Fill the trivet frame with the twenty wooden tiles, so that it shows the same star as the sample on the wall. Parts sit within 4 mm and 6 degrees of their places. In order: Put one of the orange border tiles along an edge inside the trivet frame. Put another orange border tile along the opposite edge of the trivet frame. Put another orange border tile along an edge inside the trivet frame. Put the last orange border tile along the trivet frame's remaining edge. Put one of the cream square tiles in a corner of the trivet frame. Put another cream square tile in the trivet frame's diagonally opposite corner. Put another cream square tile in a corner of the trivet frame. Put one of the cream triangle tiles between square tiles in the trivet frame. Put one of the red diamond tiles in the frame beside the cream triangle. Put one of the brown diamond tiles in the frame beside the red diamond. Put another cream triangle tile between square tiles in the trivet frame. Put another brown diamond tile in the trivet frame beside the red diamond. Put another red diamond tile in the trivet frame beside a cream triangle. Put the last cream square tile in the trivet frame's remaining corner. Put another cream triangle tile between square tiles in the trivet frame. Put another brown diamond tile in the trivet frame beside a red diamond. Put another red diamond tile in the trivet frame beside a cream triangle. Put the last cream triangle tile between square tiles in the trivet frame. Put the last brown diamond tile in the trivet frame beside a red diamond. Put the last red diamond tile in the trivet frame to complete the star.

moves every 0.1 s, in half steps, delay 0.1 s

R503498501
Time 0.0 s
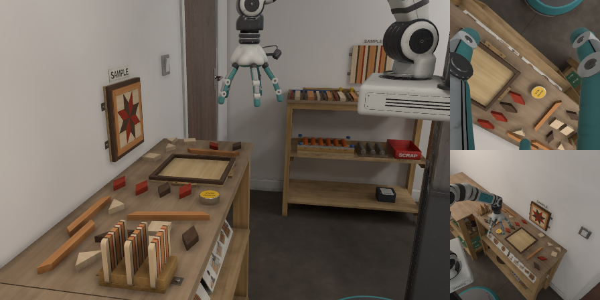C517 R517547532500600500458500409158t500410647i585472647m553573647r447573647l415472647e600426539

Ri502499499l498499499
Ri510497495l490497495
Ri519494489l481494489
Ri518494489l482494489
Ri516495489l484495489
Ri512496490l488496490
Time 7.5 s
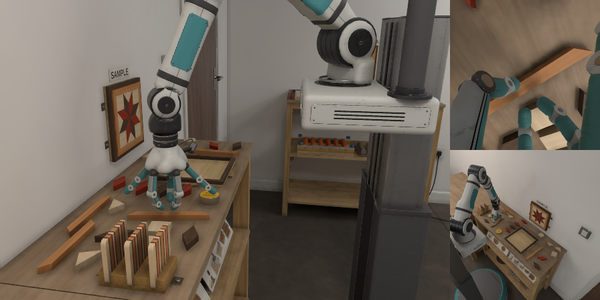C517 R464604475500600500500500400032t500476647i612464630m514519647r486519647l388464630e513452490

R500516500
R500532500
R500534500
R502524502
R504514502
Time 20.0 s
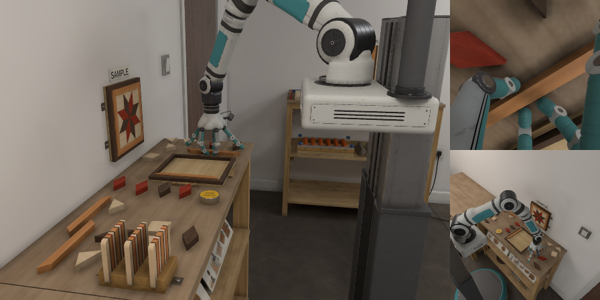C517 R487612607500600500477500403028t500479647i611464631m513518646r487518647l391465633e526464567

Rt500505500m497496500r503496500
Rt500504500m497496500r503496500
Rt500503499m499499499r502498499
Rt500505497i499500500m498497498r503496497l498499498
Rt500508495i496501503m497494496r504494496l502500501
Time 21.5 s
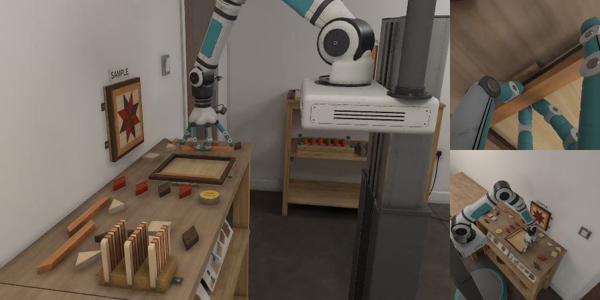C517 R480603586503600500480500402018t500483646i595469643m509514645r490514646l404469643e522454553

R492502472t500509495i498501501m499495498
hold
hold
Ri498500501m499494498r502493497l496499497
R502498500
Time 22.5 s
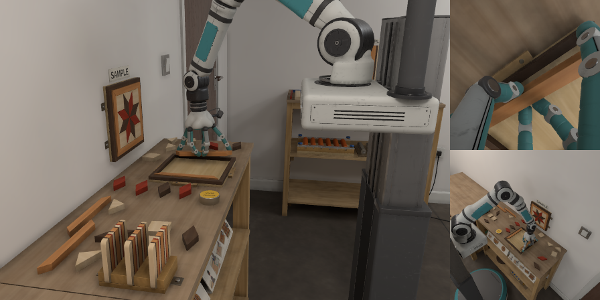C517 R479606583507600498481499402019t500483646i592470644m510514646r490514646l405469643e520456553

R498502502
R496500502i499501500r501492496
R496500502
R496502500500500502500
R500504500i498500501m499494497r501493497
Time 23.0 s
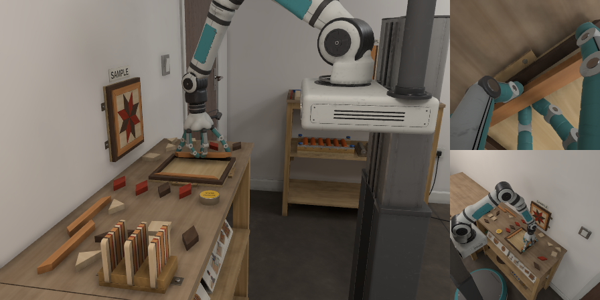C517 R478607584506600498481499402018t500483646i591471644m510514646r490514646l405469643e519458553

R502504500500500504500
R504502500503500508500
R506500500503500510500
R506500498501500508500
R506500500
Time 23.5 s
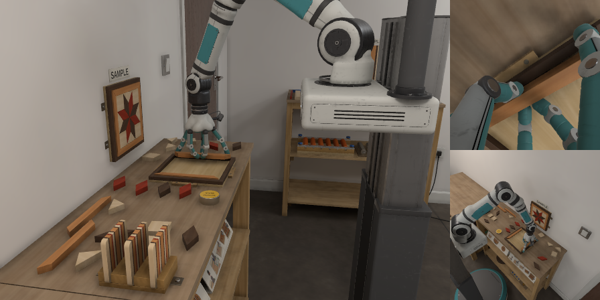C517 R478608584500600500481500402018t500483646i589471645m510514646r490514646l405469643e520457553

hold
hold
Rt500508496m500493497
hold
Rt500504498m500497499r500496498l498499499
Rt500501500m499500500r500499500l499500500
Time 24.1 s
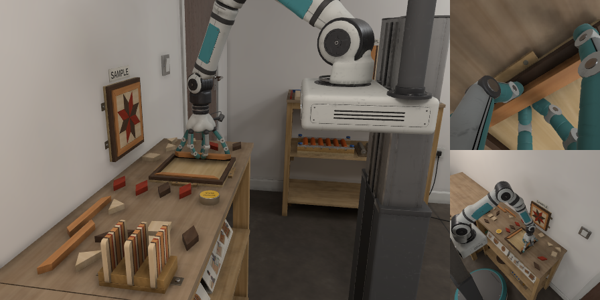C517 R479608584500600499481499402019t500483646i589471645m510514646r490514646l405469643e520457554

Rt500499500m500501500r500501500
Rm501500500r499500500
Rt500498500m501500500r499500500
Rt500498500i502500499m502500499r499501499l498499499
R502500500t500495500i504499498m503502499r497502499l496498497
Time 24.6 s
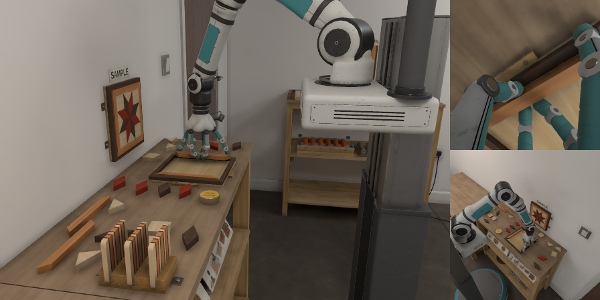C517 R479608584500600499481499402022t500482646i589471645m510516646r489516647l406470644e520457554

Rt500495501m503502500r497503500
Rt500495501r498502500l497499498
Rt500495501m500500501l499500500
R502500498508500499500l501501501
R502502494520502497500l499500500
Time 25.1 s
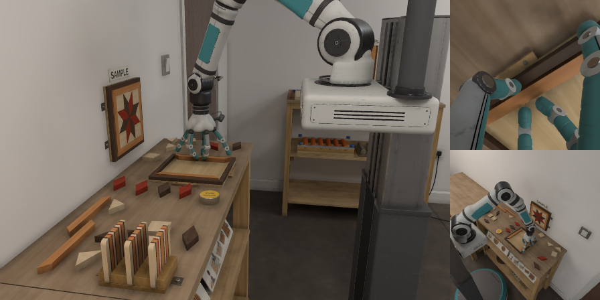C517 R479608584500600502481502402029t500477646i593470644m513518646r487518646l402468642e520457553

R501502492528502494500t500498501
R499504492530500494500
R498504496528500496500t500502501i508497495m500501500l494498495
R500502502518500497500t500502500i513496492m501501500l490497493
R503498508i514495490r500500501l490496492
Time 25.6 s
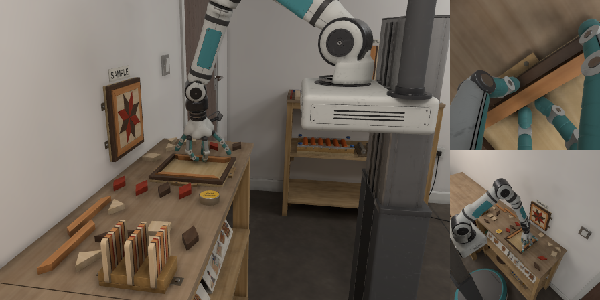C517 R479609583505597524482525405029t500477647i599468640m512518646r487518646l398467638e515457546

Ri512496491l491497492
Rl494498495
R502496496498500502500
R502494494496500502500
R502484496488500503500i501500499
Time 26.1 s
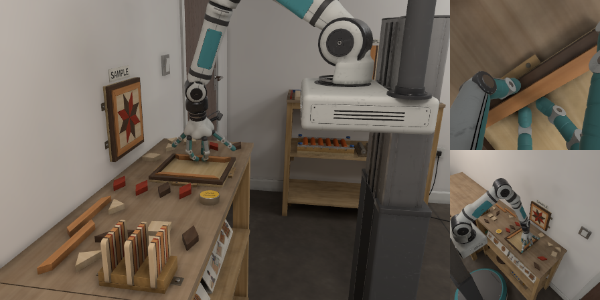C517 R479609584504597524481524405030t500477646i610464631m513518646r486518647l388464630e516457546

R502476500482500503500i502500498l500500499
R502470504476500504500
R502470506472500506500l499499499
R500480504480500505500l498499498
hold
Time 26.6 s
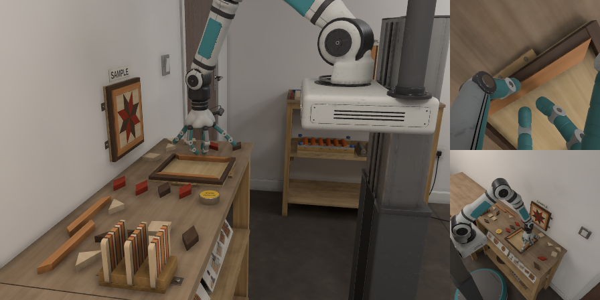C517 R479602584501600505480505402030t500477646i612464630m513518646r487518647l390464632e521453550

R502498498498500500500l498499498
hold
Rl499500499
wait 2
R493496480500504500500t500498500m501501500r499501500
R483494459500508500500
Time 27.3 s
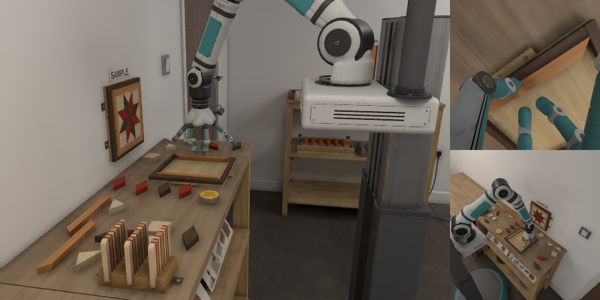C517 R479602583501600503481503402030t500477646i612464629m513518646r487518647l388463629e522452550

R474492438500512500500t500499500
R469490422500518500500
R464490410500522500500
R460490406498526500500
R458490405498528502500
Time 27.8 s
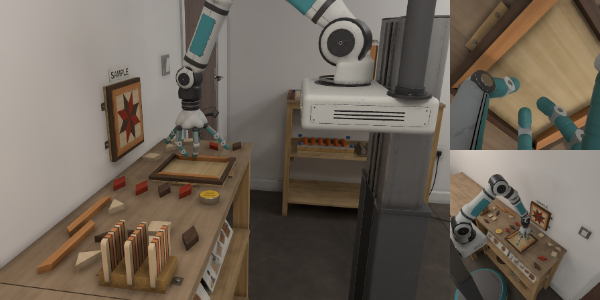C517 R471600566501600504467504406032t500476646i612464629m514519646r486519647l387463629e518450540

R457490403498530502500
R457492403498532500500
R457494403498534500500
R457496403498534502500
R458496405498534502500
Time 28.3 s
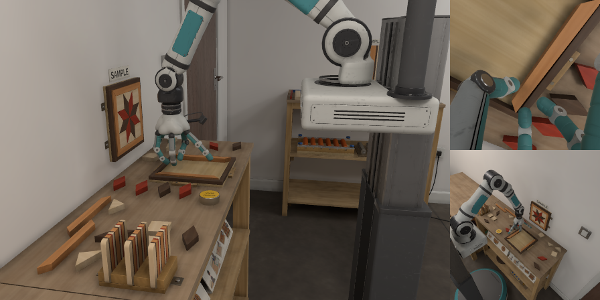C517 R459598540502600503441503419032t500476646i612464629m514519646r486519647l387463629e513450526

R460496405498536500500
R460498405498538500500
R460500405498538502500
R458500405498536502500
R460500405498536502500
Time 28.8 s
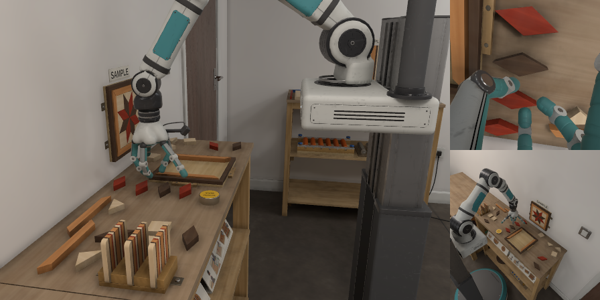C517 R446598510502600502416502446032t500476646i612464629m514519646r486519647l387463629e507455509

R458502405498536502500
R458504405498536502500
R458504405498536502500
R460504405498534502500
R460506406498532500500
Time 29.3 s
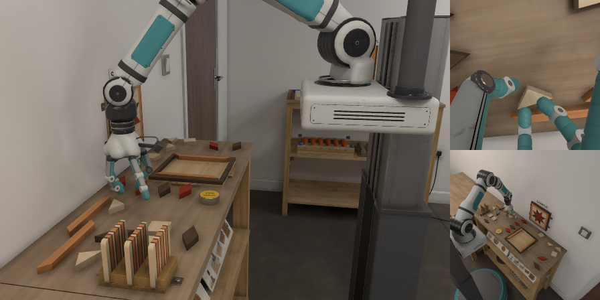C517 R435599486501600501403501474032t500476646i612464629m514519646r486519647l387463629e503462498

R460506406498532500500
R458508405500530502500
R460510405500528502500
R460510406498526502500
R464508416498522502500
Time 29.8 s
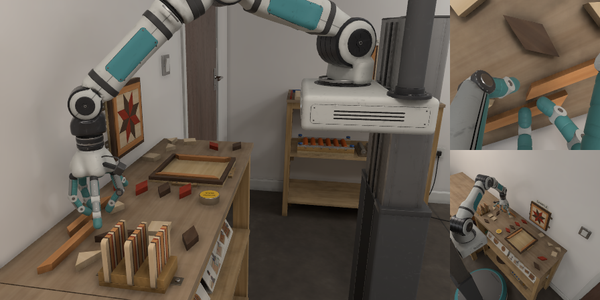C517 R422602457501600501400501506032t500476646i612464629m514519646r486519647l387463629e499480482

R469508428498518502500
R476506443498512502500
R483504461500508502500
R493500478
R500500494498502500500
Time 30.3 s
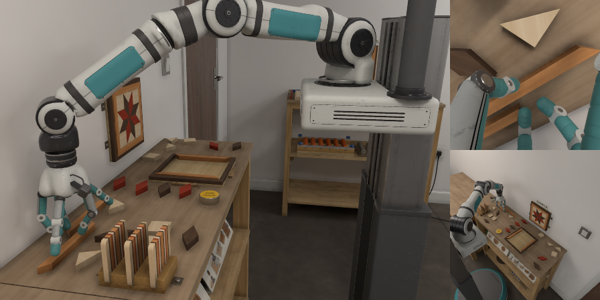C517 R414605441500600501402500519032t500476646i612464629m514519646r486519647l387463629e498494476

hold
hold
hold
hold
R502496504
R502496506
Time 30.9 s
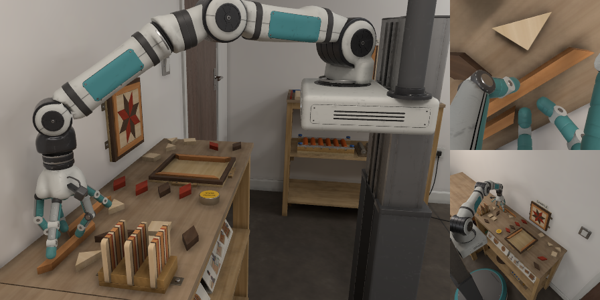C517 R414605440500600500402500519032t500476646i612464629m514519646r486519647l387463629e497494476

hold
hold
hold
R504510504
R504522504
R504526504
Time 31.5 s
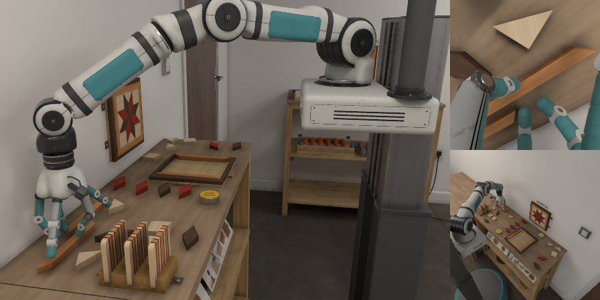C517 R414607441500600500402500519032t500476646i612464629m514519646r486519647l387463629e497496476

R502520502
R502512502
R504508502
hold
hold
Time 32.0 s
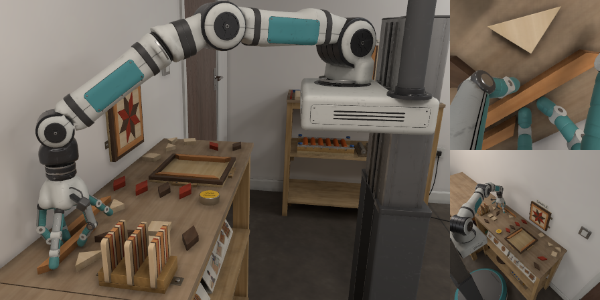C517 R414611441500600500402500519032t500476646i612464629m514519646r486519647l387463629e497499476

R502496502
hold
Rt500501500m499499500r502498500
Rt500505500m497496500r504495500
hold
Rt500505500m497496500r504495499
Rt500505500m497496500
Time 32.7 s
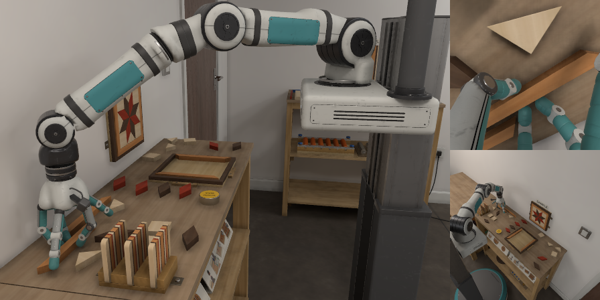C517 R414611441500600500402500519025t500479646i612464629m512517647r488516647l387463629e497499476

Rt500502499m499498499
Rt500504497i497501503m498497497r503495497l503501503
Rt500507495i494502505m496495496r505493496l506502505
R502494504t500508496r504493496
R504478506i494502505m497496498l506502505
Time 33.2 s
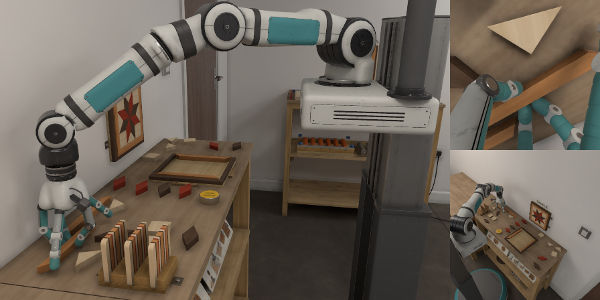C517 R414611441500600500402500519018t500482646i608465633m509514645r491514646l392465633e497498476

R507462514i494502505m498496498l506502505
R515456539i494502505m499496498l506502505
R523458571i494502504l506502504
R528462590i493502504l506502504
R531466600i493502504l506502504
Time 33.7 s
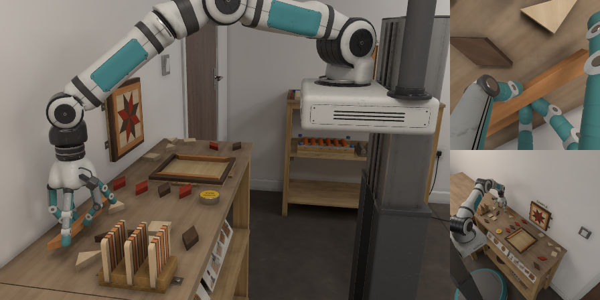C517 R418602455500600499402500519018t500482646i599468640m509514645r491514646l400468640e498481483

R533474604500500500500i493502504l506502504
R533480604i493502504r502493496
R533484604
R533486604500500500500
R533488606
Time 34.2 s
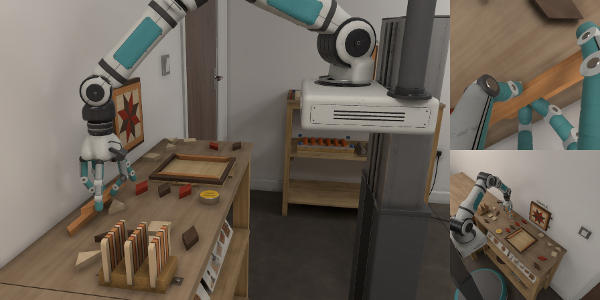C517 R426597480499600499402500519018t500482646i591470644m509514645r491513646l406470643e501468494

R533488606
R533486606500500500500i498500501m500496499r502493497
R533486606
R533490606
R533496604498500498500
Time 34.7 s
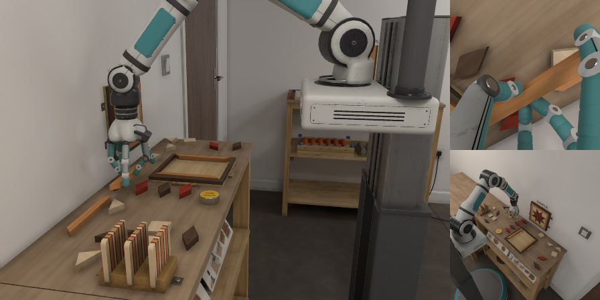C517 R435594511499600498402499519018t500482646i589471645m510514646r491513646l406470644e506457512

R531500604
R531506606
R533512604
R533514604
R533516604500502500500
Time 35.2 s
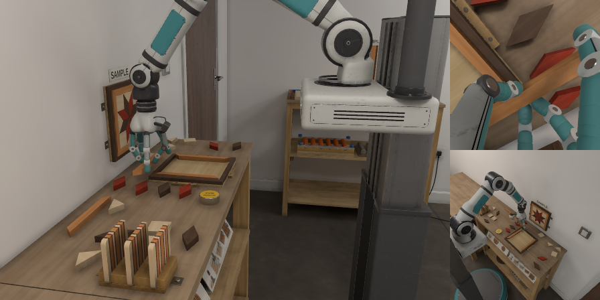C517 R443596539500600497402500519018t500482646i589471646m510514646r491513646l406470644e508456527

R533518602
R528518592
R525516580
R520514561
R515510543t500508496r501493497
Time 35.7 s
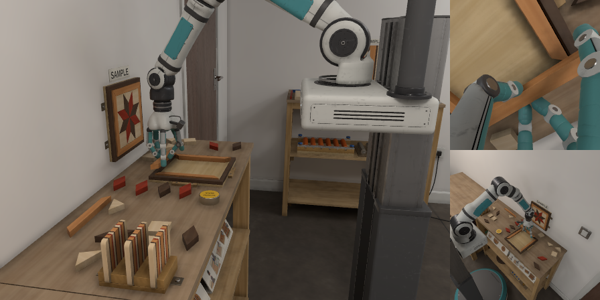C517 R450602562500600497402500520018t500482646i589471646m510514646r491513646l406470644e510460539

R508504524
hold
hold
hold
Rm501495499
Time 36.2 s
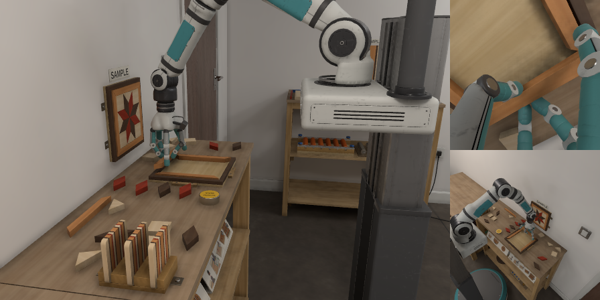C517 R451602565500600497402500520018t500482646i589471646m510514646r490513646l406470644e510460541

hold
R502498498
hold
hold
hold
R502508502494500500500
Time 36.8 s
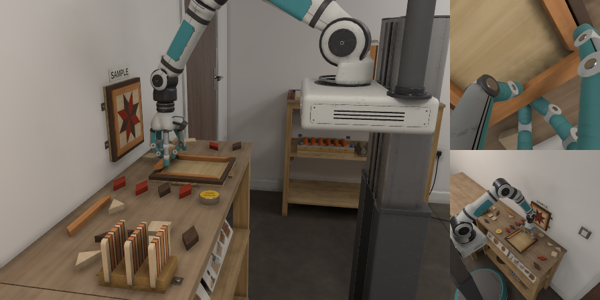C517 R451602565500600497402500520018t500482646i589471646m510513646r491513646l406470644e510460541

R502516502488502501500
R500516502
R500510502
R502506502
R502502504500500500500
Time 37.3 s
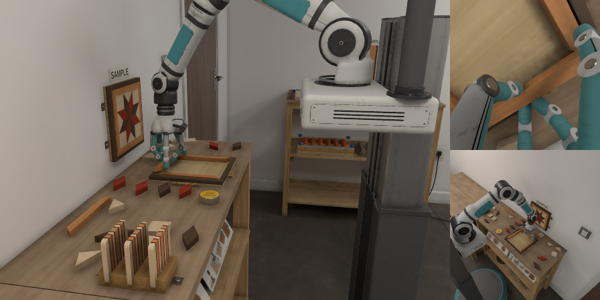C517 R451606565500600492402501521018t500482646i589471646m510513646r491513646l406470644e509463543

R500500506
R501500508
R500502506500500500500t500509495m500496498r500493497
R502506502502500500500
R502506500506500500500
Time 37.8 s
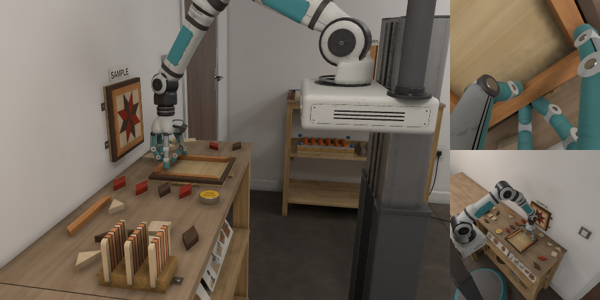C517 R450607567500600493402502521018t500482646i589471646m510513646r491513646l406469643e508465544

R502504498508500499500
R500502498506500500500
R500498496504500500500
hold
hold
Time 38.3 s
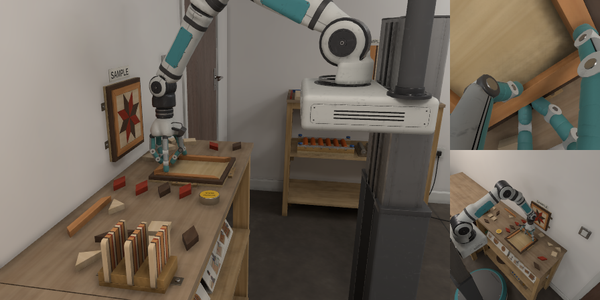C517 R450607566501600498402502521018t500482646i589471646m510513646r490513646l406469643e508465542

hold
Rt500504498m500498499r500496499
Rt500500499m500499500r500499500
Rt500499500m500501500r500501500
Rm501501500r499501500
Rt500499500m501501500
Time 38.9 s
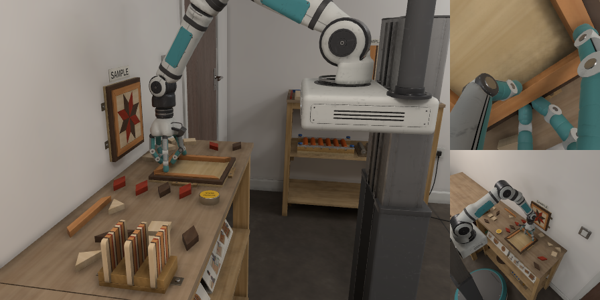C517 R450607566501600498402501521020t500480646i589471646m510514646r490514646l406470644e508464542

Rm502501500r498501500
Rt500497500m502502500r498502500
Rt500498500i507498496m502503500r497503500l495498497
Ri513496492r498503500l490497493
Rt500499500i518494488l489497493
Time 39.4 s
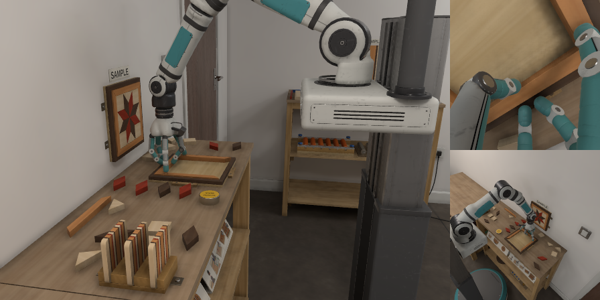C517 R450607566501600498402501521027t500478646i591470644m512517646r488517646l404469642e508464542

R502494500i515495490m501502500r499502500l490497493
R502486500i512496491m501501501l490497492
R502476500i507498494m501501501
R504466500
R504470500i502500498l496499496
